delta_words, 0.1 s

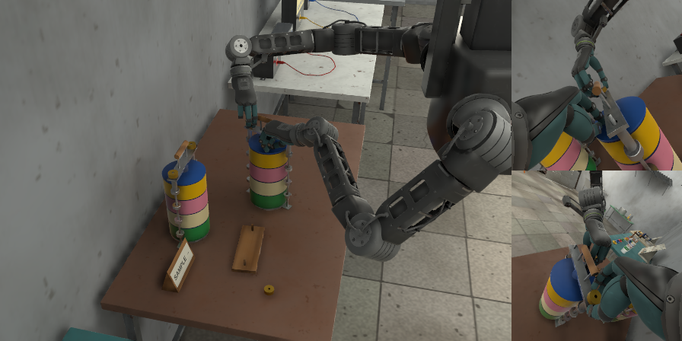R -28 849 1461, 0 100 -1, 16 -1 -99, 28, tips 15 25 124, 24 69 125, 6 68 126, -10 40 66. L 29 886 1369, -38 88 29, 72 47 -51, 0, tips 16 -47 120, 26 -55 127, 4 -43 122, -10 -42 60. Base. Camera 1125, -1 58 81, 100 1 0

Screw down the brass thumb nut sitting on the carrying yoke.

R right 1 near 1 tipaway 0 close 1t500500500i500499500m500500500r500500500 L right 2 down 16 near 1 tipnear 1 tipright 1t498505502i498507498m500495503r500500500 B500500500
